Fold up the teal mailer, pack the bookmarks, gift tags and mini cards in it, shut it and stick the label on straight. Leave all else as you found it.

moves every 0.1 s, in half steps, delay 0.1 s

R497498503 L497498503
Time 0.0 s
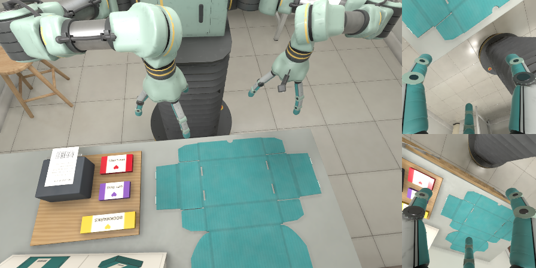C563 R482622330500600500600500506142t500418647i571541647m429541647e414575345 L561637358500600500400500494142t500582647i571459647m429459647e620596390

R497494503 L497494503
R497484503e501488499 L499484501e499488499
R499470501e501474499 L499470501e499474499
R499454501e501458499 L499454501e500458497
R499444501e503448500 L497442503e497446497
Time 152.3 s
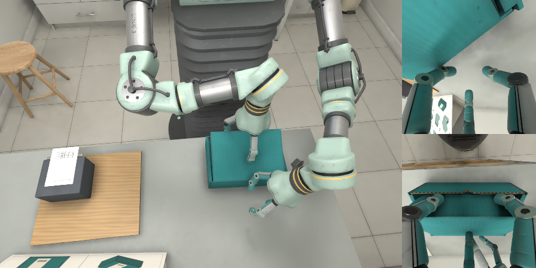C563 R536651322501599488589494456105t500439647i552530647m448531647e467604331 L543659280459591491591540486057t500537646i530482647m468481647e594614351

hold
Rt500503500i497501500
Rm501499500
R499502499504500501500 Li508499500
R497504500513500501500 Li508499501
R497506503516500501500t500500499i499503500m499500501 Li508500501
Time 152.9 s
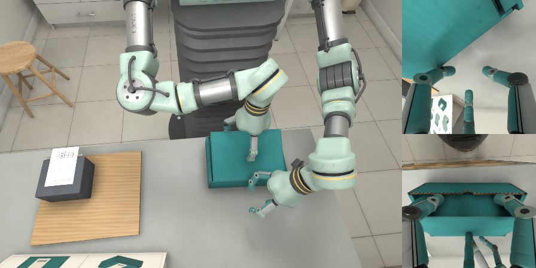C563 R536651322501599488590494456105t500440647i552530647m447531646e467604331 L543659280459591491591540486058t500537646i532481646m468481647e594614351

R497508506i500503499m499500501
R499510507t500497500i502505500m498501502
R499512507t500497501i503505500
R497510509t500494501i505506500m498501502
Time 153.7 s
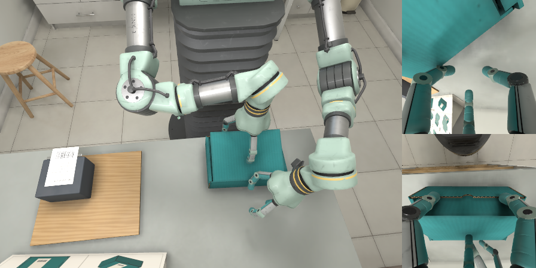C563 R536651324501600492590496456123t500431647i559537646m439535646e467605331 L543659280459591491591540486059t500537646i533481647m468481647e594614350

R496522513i500498500e502526513
R498526511m503499502
R497524509m503498501
R497520506m505497501 Li505501501
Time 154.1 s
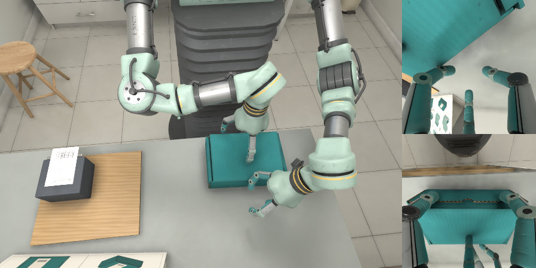C563 R536654326501600493590496456126t500430647i561535646m436537647e467607332 L543659280459591491591540486058t500537646i533481647m468481647e594614350

R499518504
R497516506m506496501
Rm507496501
Rm508495502
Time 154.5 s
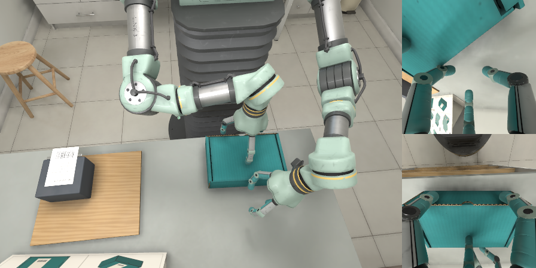C563 R536656326501600491590495456127t500430647i560535646m435537646e467609333 L543659280459591491591540486058t500537646i533482647m468481647e594614351

Rm509495502 Li505501500
Rm510494503 Li504501500
Rm511494503
R497504506m511494503 L499496501
R498472511m512493503 L501464493
R491438516508500500500t500503500i496497500 L501430487500498500500t500497500i498502500m503502500
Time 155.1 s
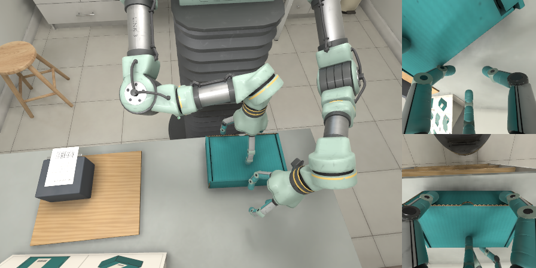C563 R536656326501600491590495456127t500430647i560535646m436537645e466609333 L543659280459591491591540486058t500537646i533482647m468481647e594614350

R461430504498504490500t500511500i489493500m513492501e450462481 L508424497506488505500t500489501i489505500m510506500
R425446490486508479500i489494500m509495499e397500505 L515444516516478509500i488504499m510506500
R394468476479512470500t500508500i489494500m508495499e358538535 L518468533522470515500t500488500i488505499m510506500
R384476469476512467500t500505500i489494501m509495500e345552555 L520476537526468516500t500487500i488506500m511506500
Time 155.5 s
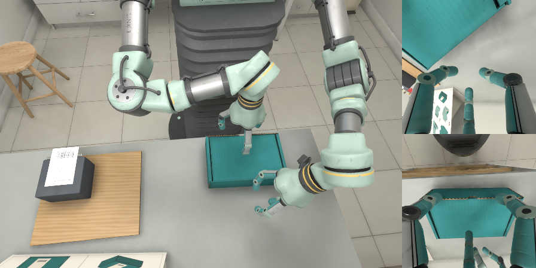C563 R531647326506599490588490454103t500439647i552530646m450529647e459604331 L544649279457590492590542493042t500528647i527486647m475486647e596610348

R383480465475514466500t500505500i489494500m510494500 L521482539528466517500t500488500i490506500m510506500
R385482465473514467500t500507500i489494500m510494500 L521482539528466517500t500495500i491505500m505503500
R387482466473514467500t500509500i490494500m510494500 L523482537525466517500t500497500m504503500
R387480466472512469500t500509500i490494500m511494500e364538614 L523480537525468517500t500495498i495503497m506503497e535510524
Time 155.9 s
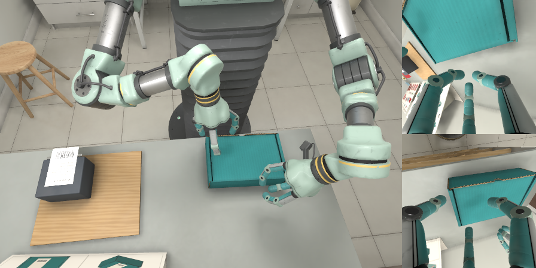C563 R512644320524594475580466451081t500445647i540523646m461522647e433613342 L548646286450587496585550518017t500515647i515492647m486492647e604611352

R387480466473514467500t500511500i490494500m511494500 L524482539525468517500t500499500i499501500m502501500
R387482466472514466500t500512500i490494500m511494500 L523482540528468517500
R387482466472514466500t500512500i490494500m510494500 L523482540528466517500i501499501
R386484468472512469500t500512500i496497500m505497500 L523484540528466517500
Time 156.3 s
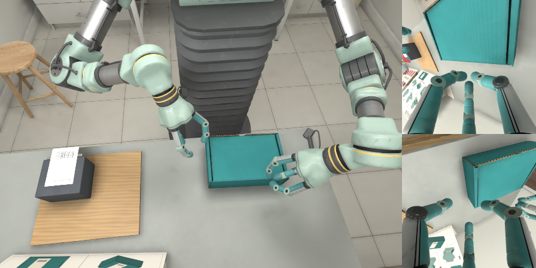C563 R493641314538583459567444451054t500459647i528516647m473515647e410617362 L551643292442582498574553541011t500513647i512493646m488493646e611612357

R381492485476510473500t500512500i495497500m504498500e396464636 L523486540525466517500
R376502502479508475500t500504499i498499499m502499499 L523488540525468517500
R372510518481508480500t500507497i487493495m512493495 L521492542525468517500
R372512523484508482500t500504500i498499500m501500500 L520496543526468516500
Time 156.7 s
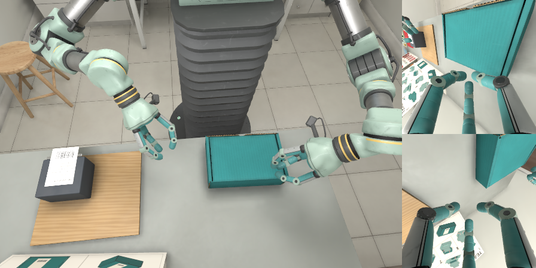C563 R473640310548569445553428456035t500472647i522512647m480512647e391612386 L555641298435576498558552563012t500514647i512493646m488493647e619614363

R383510523485506484500t500503501m498501501 L519500542523470516500
R397510519487506485500t500501501 L517504535522474515500
R413508517488504486500t500505498i493496497m507496497 L515504531519476512500
R430508514491504489500t500501500i501501500m499500500 L512504525515482511500
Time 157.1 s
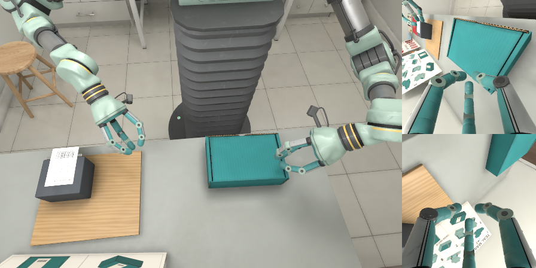C563 R452641313552558438545419462029t500476646i519511646m481511646e378593403 L558640305429570496541547578012t500514647i512493646m488493647e626616371

R444504513494502492500 L508504521512486508500
R454504512495502493500 L506502517510488507500
R458502513495502493500 L506502517509488505500
R459502511495504493500 L506502517509488505500
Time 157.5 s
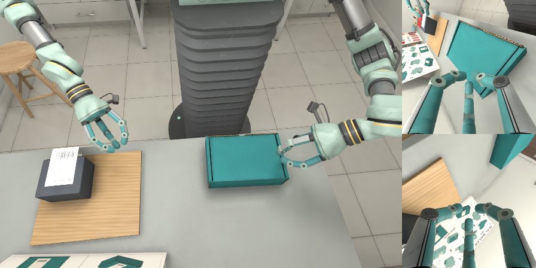C563 R441643315554553434540415465028t500477646i519511646m481511646e374580406 L559641308426567494530542586012t500514647i512493646m488493647e629618375

R459502511494504495500 L506500517506490505500e505512518
R458502510494502495500 L505500513504494504500e500510511
R457502512494502495500
R457502512497502494500
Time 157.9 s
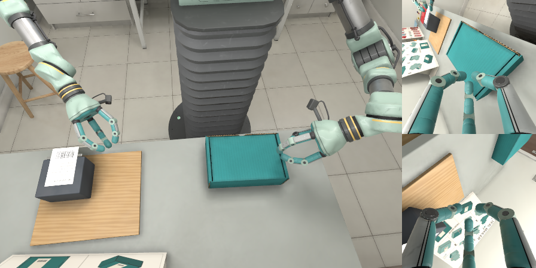C563 R435644316555548432536413467029t500477646i520512646m480511646e374574406 L560642311424565492524539589012t500514647i512493646m488493647e630619379

R457502512497502494500
R457502512497502494500
R451504512494502495500
R428506515491504492500e503524538
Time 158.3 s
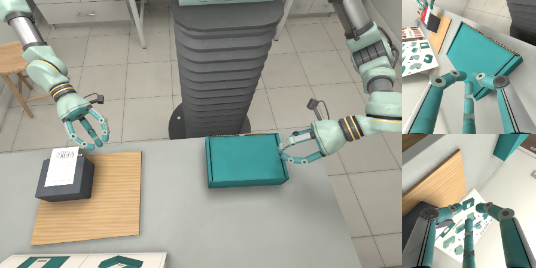C563 R427644317556545430532411468030t500477646i520512646m480511646e373575411 L560642311424565492524538589012t500514647i512493646m488493647e630619379

R400510519488504486500e506540549
R381512523487506482500e511556553
R374516527487506482500e513562539
R374516527487506482500e514558524
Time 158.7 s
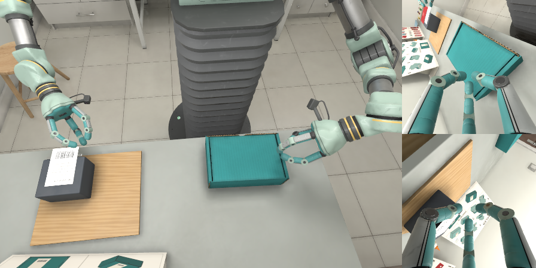C563 R412646320557537426525407473030t500477646i520512646m480511646e374580418 L560642311424565492524538589012t500514647i512493646m488493647e630619379

R381514526485506484500e513552504
R417508516490504488500e510536495
R458502510
hold
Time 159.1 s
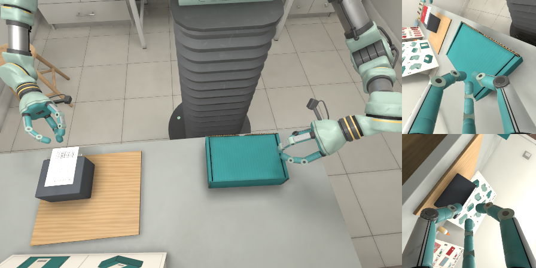C563 R392649324557525422515403480030t500477646i520512646m480511646e377589421 L560642311424565492524538589012t500514647i512493646m488493647e630619379

hold
hold
hold
R501496501
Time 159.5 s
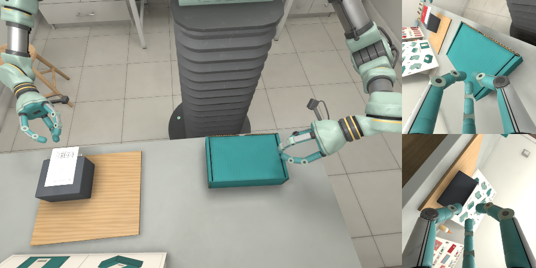C563 R390649324557524422514403480030t500477646i520512646m480511646e377590421 L560642311424565492524538589012t500514647i512493646m488493647e630619379

hold
L504500501
hold
hold
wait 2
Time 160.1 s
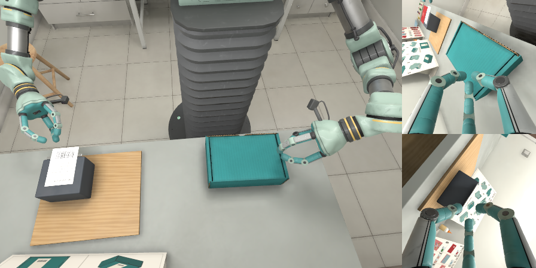C563 R390649324557524422514403480030t500477646i520512646m480511646e377590421 L560642311424565492524538589012t500514647i512493646m488493647e630619379

R508506491499500499500
R516516480
R524518468496500499500
R528512464
R531504463496500499500
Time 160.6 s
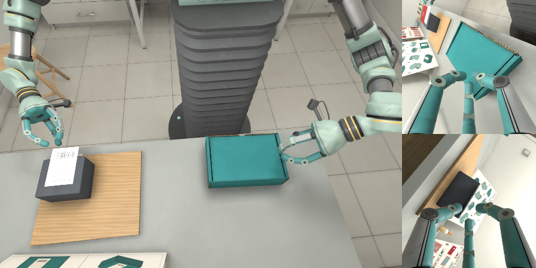C563 R392651321558523422513403481030t500477646i520512646m480511646e378593419 L560642311424565492524538589012t500514647i512493646m488493647e630619379

R530498465
R522496477
hold
hold
